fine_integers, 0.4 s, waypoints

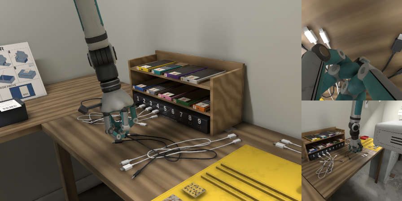R 476 -24 51, 8 -22 -97, 93 36 0, 13, tips 0 -10 131, -21 7 90, 11 17 131, 13 1 116, 10 -10 115. Base. Camera 159 -779 459, 45 82 -34, 86 -50 -7
47606,-2368,5133,16586,24251,-2045,1341,0,-1046,13148,-2058,710,9044,1084,1712,13124,1337,75,11581,1008,-1018,11516,0,0,0

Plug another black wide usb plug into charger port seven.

47900,1091,5083,19097,22912,423,0,0,-535,12704,-1986,684,9261,837,1260,12817,1268,-505,11069,1246,-525,11039,13,-22,0
